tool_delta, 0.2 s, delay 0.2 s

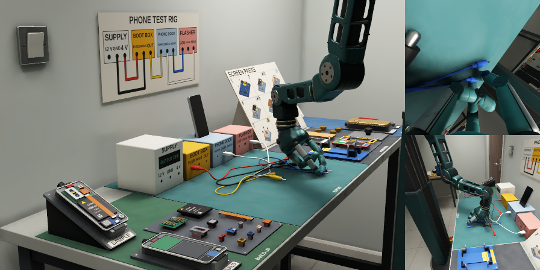R 327 444 1493, 55 70 -46, 53 -71 -45, 20, tips 0 29 106, 10 6 154, -12 7 154. Base. Camera 454, 0 22 98, 100 1 0

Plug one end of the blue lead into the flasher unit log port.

R501522466503511489485t500500500i485492491m516491491 B500500500
